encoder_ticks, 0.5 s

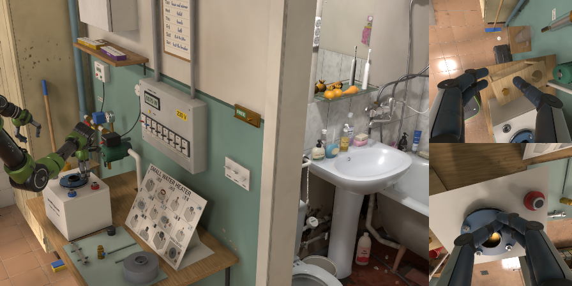R joints -24 23 78 30 -75 130, 581 58 237, -1 -2 -100, -29 -96 2, 0, tips 0 -5 143, 12 2 144, -12 6 145. L joints 33 6 111 37 -75 121, 550 440 321, 31 14 -94, 87 -44 22, 42, tips 0 30 146, 12 -28 146, -12 -29 147. Torso joints 841. Base. Camera -408 -1610 1207, 68 62 -40, 67 -74 1
1777,2311,2936,2385,1191,3527,0,0,-5,143,12,2,144,-12,6,145,2421,2118,3310,2466,1191,3421,42,0,30,146,12,-28,146,-12,-29,147,841,0,0,2048

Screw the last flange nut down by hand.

1738,2269,3000,2171,1315,3906,10,0,-15,146,12,14,147,-12,14,147,2421,2118,3310,2466,1191,3421,42,0,30,145,12,-29,146,-12,-29,147,841,0,0,2048
